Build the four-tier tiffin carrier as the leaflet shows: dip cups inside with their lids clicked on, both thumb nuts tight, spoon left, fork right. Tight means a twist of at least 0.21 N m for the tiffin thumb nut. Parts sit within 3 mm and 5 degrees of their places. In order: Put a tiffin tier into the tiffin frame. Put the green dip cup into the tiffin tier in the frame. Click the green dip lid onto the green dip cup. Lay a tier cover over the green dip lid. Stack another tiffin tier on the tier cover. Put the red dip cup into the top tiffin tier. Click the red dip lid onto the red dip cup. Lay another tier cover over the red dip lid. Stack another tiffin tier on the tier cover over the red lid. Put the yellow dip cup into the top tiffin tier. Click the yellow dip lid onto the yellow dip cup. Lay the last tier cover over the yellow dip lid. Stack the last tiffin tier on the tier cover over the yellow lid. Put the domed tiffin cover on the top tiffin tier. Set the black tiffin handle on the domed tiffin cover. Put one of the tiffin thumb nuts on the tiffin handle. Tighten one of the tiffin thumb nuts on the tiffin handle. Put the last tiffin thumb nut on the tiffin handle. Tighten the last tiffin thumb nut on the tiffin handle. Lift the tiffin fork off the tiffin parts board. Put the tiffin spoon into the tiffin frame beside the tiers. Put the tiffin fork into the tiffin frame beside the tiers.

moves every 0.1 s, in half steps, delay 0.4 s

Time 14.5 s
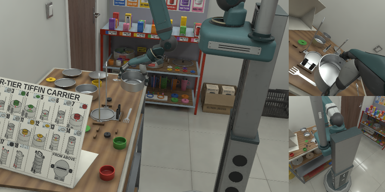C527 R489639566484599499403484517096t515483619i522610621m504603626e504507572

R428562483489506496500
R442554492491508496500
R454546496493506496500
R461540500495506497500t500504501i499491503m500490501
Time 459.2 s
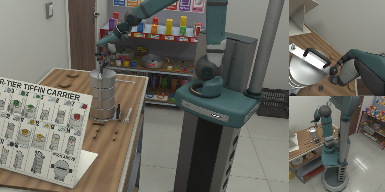C527 R459618568501599512400500508018t515524624i516570626m506543574e564524545

R500500498t500503499i500496499
R500500498496504499500t500509497i501488497m500500498
R498500502478526497500t501517495i502482495m501500497
R496498507460552496500t502517495i503482495
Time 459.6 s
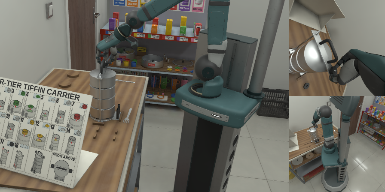C527 R459618568492594534403500477013t515527624i516568625m506543574e566524544

R498498510449570499500t503518495i503482495m500500497
R500498510445576507500t504515496i502486496m500500497
R504500511446580515500t504514497i501488497m500500497
R506502510446582523500t505516496i501486496m500500497
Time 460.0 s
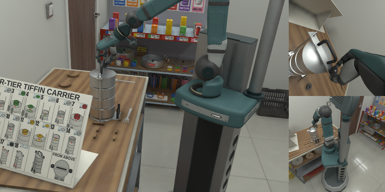C527 R459618568499598522400500494010t514529624i516565625m507543571e564524545

R510502508448578532500t505518495i501484495m500500497
R510504508451570539500t504514496i501487496m500500498
R511506506456560544500t501504499i501496499m500500501
R511506504462550545500t499499500i501501500m500500502
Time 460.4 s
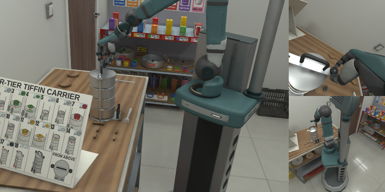C527 R459618568491598484413500549010t513529624i516565625m507543568e565524545

R507504504477530532500t499496500i501503500
R502502502494508509500t500496500i501503500
R494500501514484481500i500502500
R490496500531462462500t501498500m500500502
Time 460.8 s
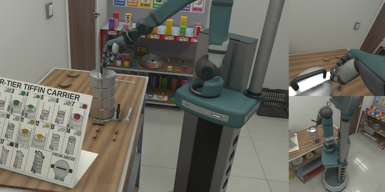C527 R460618568457584467439500579011t513529624i516566625m507543567e570524543

R488494497540446455500i499501500m500500504
R491494496546434457500t501499500i499501500m500500505
R491496492551426464500t501499500
R492496490553420472500
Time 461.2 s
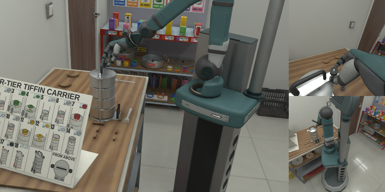C527 R460619568461587469436499577016t513525624i516569625m507543568e569524543

R494498489553420481500t501499500m500501502
R499500487554420487500t501504500i500496500
R501502488554426497500
R503502488549436502500i500496500
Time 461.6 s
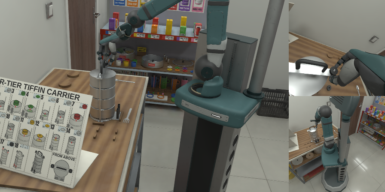C527 R459618568494599489409499542018t514524624i515570625m507543573e565524545

R502500492532460503500t500503500i500495500
R501500496512484501500t500503500i499500500
hold
R500500498496504499500i501494498
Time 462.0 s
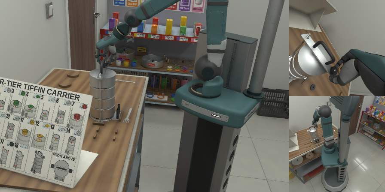C527 R459618568497597526401500489014t515527624i515567625m507544574e564524545

R500498502478526497500t501510497i502486496m500500497
R497498505460552497500t502517495i504479494
R498498510449570501500t503518495m500500497
R502498511445576507500t504518495i503481494m500500497
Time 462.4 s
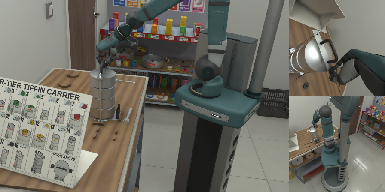C527 R459618568493594534403501478013t515528624i515567626m507544574e566524544

R504500509446580515500t505519494m500500497
R507502508446582523500m500500497
R510502508446578531500m500500497
R511504506449572538500t505514496i502486496
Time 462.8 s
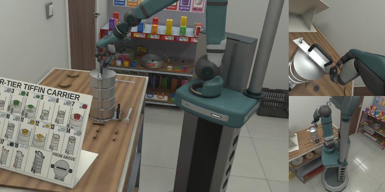C527 R459618568500600508401499514010t513529624i516564625m507544571e564524545

R511506504453564545500t502504499i501495499m500500501
R509506504459552547500t500498500i500501500
R506504501475530531500t500496500i500503500
R502502500t500496500i500504500
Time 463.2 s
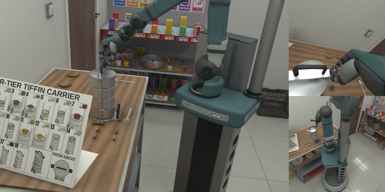C527 R460618568473592472428499569010t513529624i515564625m507544567e568524544

hold
hold
Rt502499501m500500502
Ri500501500m500499503
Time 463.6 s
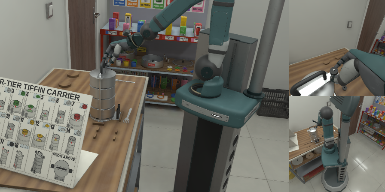C527 R460619568447578466446500584014t512526624i515567626m507544569e571524543

Rm499499504
Rt502500500
R500500502m500500502
hold
Rt500499500
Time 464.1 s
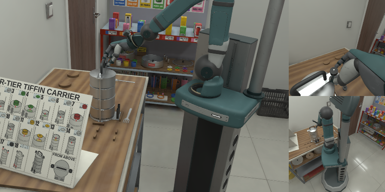C527 R460619568447577466446500584018t514524624i515570626m507544571e571524543

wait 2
R496498499514482481500
R492496498531462460500
R488494497543444454500
R489494496546434457500
R490494492551426464500
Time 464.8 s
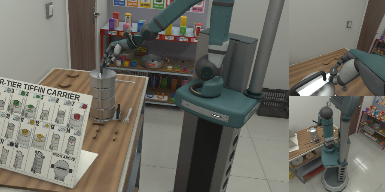C527 R460619568452581467443500582019t515523624i515571626m507543574e570524543

R492496490553420472500
R494498489553420481500
R499500487554422489500t500505500i500494500
R501502488554426497500
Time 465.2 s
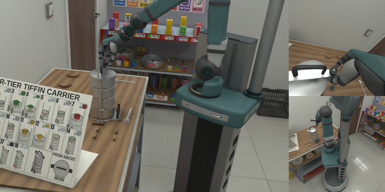C527 R460618569487597481417500555019t515523624i515571626m507543574e567524544

R503502488551434503500t500505500i500494500
R502500492532460503500t500505500i500499500
R503500495512484501500t500504500
Rt500501500i500495499
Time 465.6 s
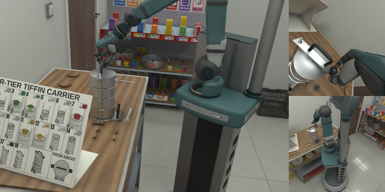C527 R459618568500599517400500501016t515525624i515568626m507543574e564524545

R500500500496504499500t501507498i502487497m500500499
R497500503478526497500t501514496i503480494m500500497
R496498507460552496500t502519494i504477492
R500498510449570499500m500500497
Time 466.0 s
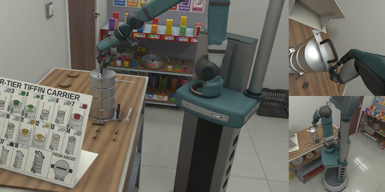C527 R459618568492593535403500476011t515529625i515568626m507543574e566524544

R502498509445578507500t504520494i503478493m500500497
R506500510446582515500i503479493m500500497
R508500510446582523500t506520493m500500497
R510502508448578532500
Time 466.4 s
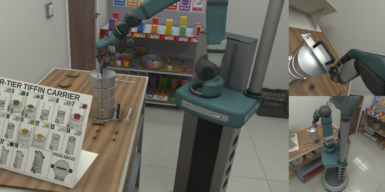C527 R459618568501599513400500507009t513530624i516564625m507543571e563524545

R511504506448574540500t505515495i502484495m500500498
R509506504453564545500t502505499i501495499m500500501
R510506502461552547500t500498500i500501500
R506504501477530532500t500497501i500503500
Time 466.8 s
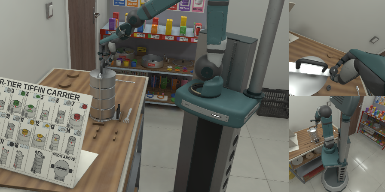C527 R460618568483596478420499560009t512530624i515564626m507543567e567524544

R502502500492510510500t501495501i500505500
R494498501514484483500t503494500i500505499m500500502
R490496500531462462500t504495500m499500504
R488494497541446453500t503498500i500501500m499500505
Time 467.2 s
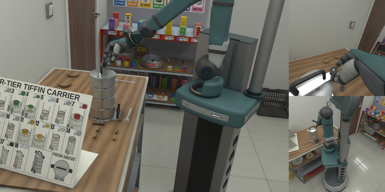C527 R460619568449579466445500583011t511529624i515566626m507543568e570524543

R489494496546436457500m500500502
R491496492551426464500m500500502
R494498490553420472500m500500502
R494498489553418481500
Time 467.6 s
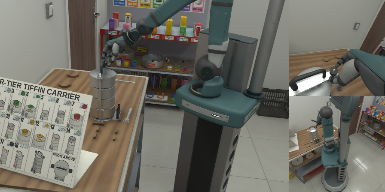C527 R460619568467590470432499574019t514523624i515571625m506543571e569524543

R496498489554422489500t500506500i500494500
R501502488554426497500
R504502489551434503500i500494500
R504502491532460503500t500505500i500498500
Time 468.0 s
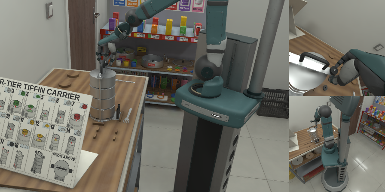C527 R459618568499600498404500529019t515523625i515571626m506543574e564524545

R501500494512484501500t500505500
Rt500502500
R500500500496504499500t501506498i502489497m500500499
R497500503478528497500t502514496i503482495m500500497
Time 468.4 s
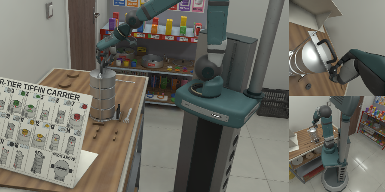C527 R459618568492594534403500478012t515529625i515568626m506543574e566524544

R496498507460552497500t502520493i503477492
R498498510449570499500m500500497
R502498511445576507500t503520493i503479493m500500497
R504500511446580515500m500500497
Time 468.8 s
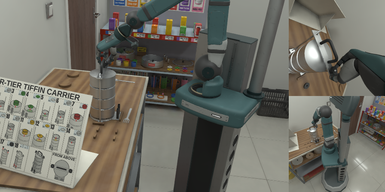C527 R459618568493594533402500479010t515530625i515567626m506543574e566524544

R506502510446582523500m500500497
R509502508448578532500
R510504508451570539500t503515496i502484496m500500498
R511506504456560544500t502505499i501495499m500500501
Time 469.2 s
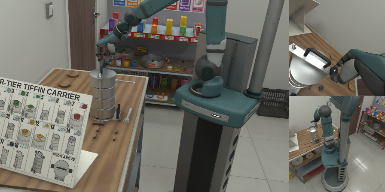C527 R459618568499600498404500529009t514530624i515565625m506543570e563524545

R511506504461550547500t500499500i500501500
R507504504477530532500t500497500i500503500
Rt501495500i500505500
Rt502495500i500505499m500500502
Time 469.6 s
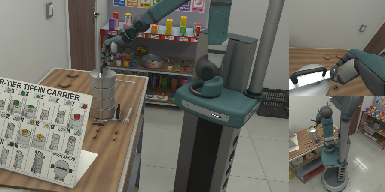C527 R460618568467590470432500574010t513529624i515565626m507543567e568524544

R500502502500500500500i500503499
Rm500500502
Rt501500500m500500502
Ri500499500m500500502
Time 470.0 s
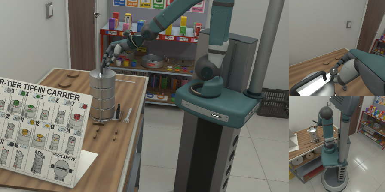C527 R460619568446577466447500585017t514524624i515570626m507543569e571524543

Rm500500502
Rm500500502
Rm500500502
R500498500503498497500
R497496497515482479500
R493496496529462461500
R489496496540446455500
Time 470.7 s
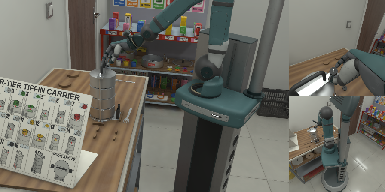C527 R460619569446577466447500585018t515523624i515570625m507543573e570524543

R489494496546434457500
R489494494551426464500
R492496490553420472500
R494500489555418481500
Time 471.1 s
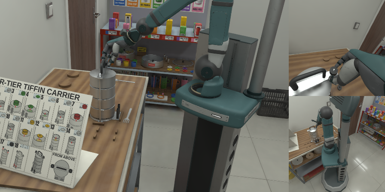C527 R460619568472592472429499570018t515523624i515570625m507543574e568524544

R499500487554420489500t500505500i500496500
R501500488554426497500
R503502488549436502500t500505500
R502502492530460502500t500504500i500496500
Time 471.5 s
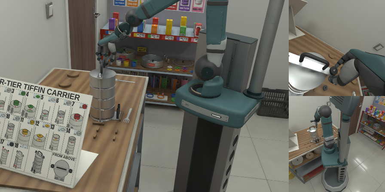C527 R459618568499600498404499529018t515523624i515570625m507543574e564524545

R501500496512484501500t500501500i500501500
Rt500506498i501493498m500501499
R500500500496504499500t501513496i502486496m500500497
R499500504478526497500t501519494i503481494
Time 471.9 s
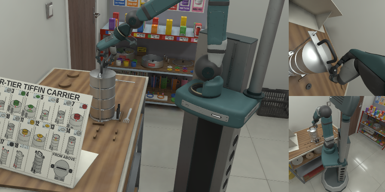C527 R459618568493594534402500478012t515528624i515568625m507543574e566524544

R497498505460552497500m500500497
R498498508449570501500m500500497
R500498510445576507500m500500497
R504500511446580515500t505518495m500500497
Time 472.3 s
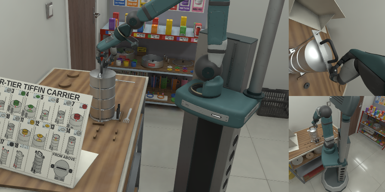C527 R459618568495595530401500483010t515530624i515566625m507543572e565524544

R506500511446580521500m500500497
R510502510448578532500
R510504508451572539500t504514496i501487496m500500498
R511506504455562546500t501505499i500496499m500500501
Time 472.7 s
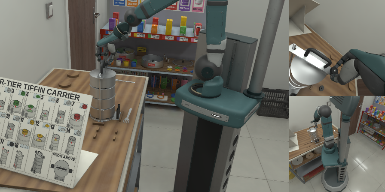C527 R459618568497600493406499535009t513530624i516565625m507543568e564524545

R511506504462550545500t499499500i500501500
R507504504477530530500t499497500i500503500
R502502502494508509500i501503500
R494498501514484483500
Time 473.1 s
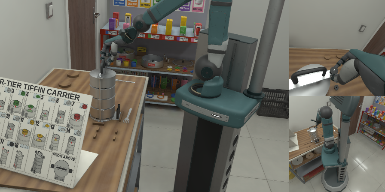C527 R460618568467590470432500574010t514529624i516565625m507543566e568524544

R490496500531462462500i501500500
R488494497541446453500t501497500i500499500m500500502
R489494496546434457500
R491496492551426464500
